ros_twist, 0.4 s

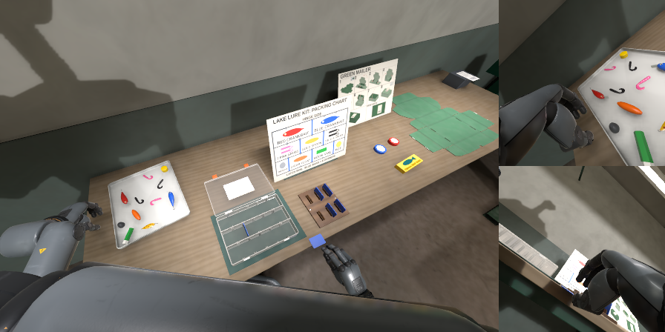R 274 -257 20, 77 44 -46, 40 23 89, 22, tips 17 28 123, 25 66 125, 6 66 124, -13 40 67. L 282 572 98, 4 2 -100, -87 -50 -4, 34, tips 17 -21 123, 26 -72 124, 6 -72 124, -13 -40 66. Base. Head 6 54. Camera 122 8 729, 58 6 -81, 10 -99 0

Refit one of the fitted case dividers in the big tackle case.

right_twist: {linear: {x: 0.048, y: 0.027, z: -0.023}, angular: {x: 0.00, y: 0.00, z: 0.00}}
right_gripper: {position: 0.022}
right_thumb: {thumb_x: 0.000, thumb_y: 0.000, thumb_z: 0.000}
right_index: {index_x: 0.000, index_y: 0.000, index_z: 0.000}
right_middle: {middle_x: 0.000, middle_y: 0.000, middle_z: 0.000}
right_ring: {ring_x: 0.000, ring_y: 0.000, ring_z: 0.000}
left_twist: {linear: {x: 0.000, y: 0.000, z: 0.000}, angular: {x: 0.00, y: 0.00, z: 0.00}}
left_gripper: {position: 0.034}
left_thumb: {thumb_x: 0.000, thumb_y: 0.000, thumb_z: 0.000}
left_index: {index_x: 0.000, index_y: 0.000, index_z: 0.000}
left_middle: {middle_x: 0.000, middle_y: 0.000, middle_z: 0.000}
left_ring: {ring_x: 0.000, ring_y: 0.000, ring_z: 0.000}
cmd_vel: {linear: {x: 0.000, y: 0.000}, angular: {z: 0.000}}
head: {pan: 0.00, tilt: 0.00}
